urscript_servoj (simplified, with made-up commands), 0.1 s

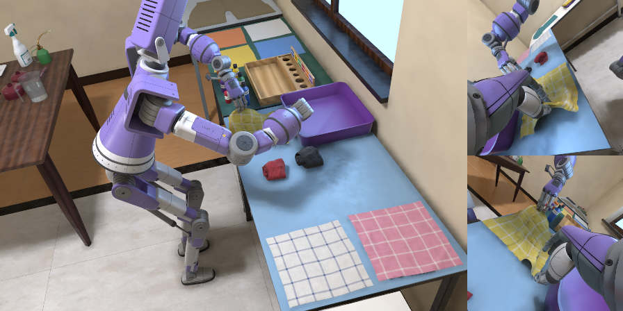R joints 86 30 -60 72 102 -76 -73, 531 -67 846, -2 13 -99, -20 97 14, 52, tips 15 13 124, 21 80 125, 4 80 125, -13 81 122. L joints 114 73 -114 124 96 -27 -43, 390 166 842, 13 -8 -99, -20 97 -10, 0, tips 15 -40 124, 21 -54 125, 5 -50 125, -13 -47 121. Torso joints 404. Base. Camera 203 -1318 1876, 6 75 -66, 97 -20 -13
right: servoj([1.5010, 0.5300, -1.0414, 1.2545, 1.7861, -1.3338, -1.2741])
right: rq_move(117)
right: set_thumb([0.015, 0.013, 0.124])
right: set_index([0.021, 0.080, 0.125])
right: set_middle([0.004, 0.080, 0.125])
right: set_ring([-0.013, 0.081, 0.122])
left: servoj([1.9864, 1.2823, -1.9975, 2.1694, 1.6746, -0.4771, -0.7542])
left: rq_move(255)
left: set_thumb([0.015, -0.040, 0.124])
left: set_index([0.021, -0.054, 0.125])
left: set_middle([0.005, -0.050, 0.125])
left: set_ring([-0.013, -0.047, 0.121])
set_torso([0.404])
set_base([0.000, 0.000, 0.0000])

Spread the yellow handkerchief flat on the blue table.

right: rq_move(116)
right: set_ring([-0.012, 0.081, 0.122])
left: servoj([1.9895, 1.2795, -1.9940, 2.1657, 1.6835, -0.4862, -0.7471])
left: set_thumb([0.016, -0.052, 0.119])
left: set_index([0.020, -0.047, 0.122])
left: set_middle([0.005, -0.046, 0.123])
